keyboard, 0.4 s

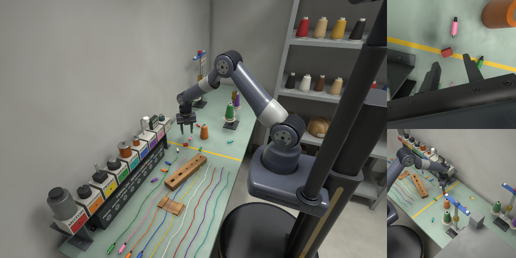R -56 728 1029, 1 100 2, 99 -2 15, 44. Base. Camera 830, -1 57 82, 100 2 0

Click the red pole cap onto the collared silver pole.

> a10 f53 s8 k1 q3
